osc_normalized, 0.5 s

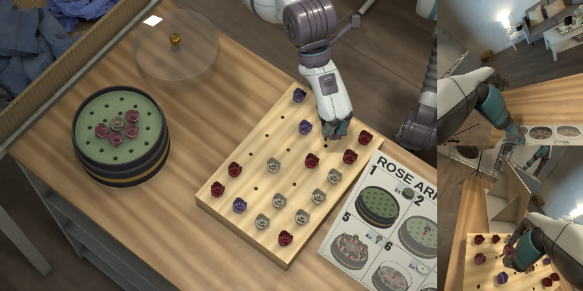R 493 -357 151, 1 0 -100, 83 56 1, 14, tips 21 33 153, 23 81 155, 9 54 83. L 831 -53 295, 0 0 -100, -100 0 0, 119, tips 21 13 152, 30 -130 154, 6 -130 154. Camera 1224 -335 1441, -43 -16 -89, -30 95 -3

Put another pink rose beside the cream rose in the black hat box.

[0.087, -0.601, 0.262, 0.000, 0.002, -0.502, 1.00, 0.000, 0.000, 0.000, 0.000, 0.000, 0.000, 0.000, 0.012, -0.025, 0.000, 0.000, 0.000, 0.000, 0.000, 0.000, -1.00, 0.000, 0.000, 0.000, 0.000, 0.000, 0.000, 0.000, 0.000, 0.000]
